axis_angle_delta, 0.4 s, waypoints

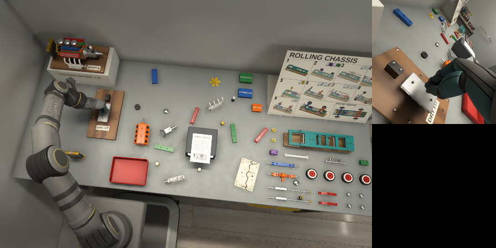R 522 133 67, 0 0 -100, 2 -100 0, 0, tips 12 36 104, 18 41 105, 3 40 105. Base. Camera 143 -255 1153, 31 3 -95, 11 -99 0

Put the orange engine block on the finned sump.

position: -2.5 -5.6 0.3; rotation: 0.80 -0.60 0.02 0.8; gripper: 7.6; thumb: 0.1 -4.4 0.1; index: 0.0 4.3 0.1; middle: 0.0 4.4 0.1
base: 0.0 0.0 0.0
